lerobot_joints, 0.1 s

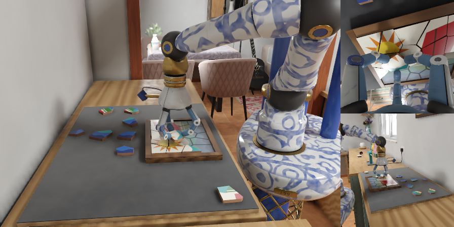R joints -17 46 -95 124 50 71 93, 267 -278 49, 0 -1 -100, -97 25 0, 36, tips 0 -27 133, 21 12 132, -23 13 133. Torso joints 468. Base. Camera 941 0 407, -85 -37 -37, -39 92 0
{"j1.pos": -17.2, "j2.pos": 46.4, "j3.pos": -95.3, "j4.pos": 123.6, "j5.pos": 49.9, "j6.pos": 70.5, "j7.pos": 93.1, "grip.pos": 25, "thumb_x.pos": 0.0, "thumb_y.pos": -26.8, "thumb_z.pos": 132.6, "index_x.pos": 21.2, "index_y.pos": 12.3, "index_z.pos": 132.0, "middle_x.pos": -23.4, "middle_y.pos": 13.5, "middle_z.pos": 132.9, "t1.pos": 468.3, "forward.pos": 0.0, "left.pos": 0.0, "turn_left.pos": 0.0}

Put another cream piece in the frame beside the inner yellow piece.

{"j1.pos": -21.2, "j2.pos": 46.1, "j3.pos": -98.2, "j4.pos": 128.2, "j5.pos": 48.9, "j6.pos": 69.6, "j7.pos": 92.5, "grip.pos": 15, "thumb_x.pos": 0.0, "thumb_y.pos": -21.9, "thumb_z.pos": 130.4, "index_x.pos": 14.7, "index_y.pos": 10.0, "index_z.pos": 129.1, "middle_x.pos": -14.3, "middle_y.pos": 8.4, "middle_z.pos": 128.0, "t1.pos": 468.3, "forward.pos": 0.0, "left.pos": 0.0, "turn_left.pos": 0.0}
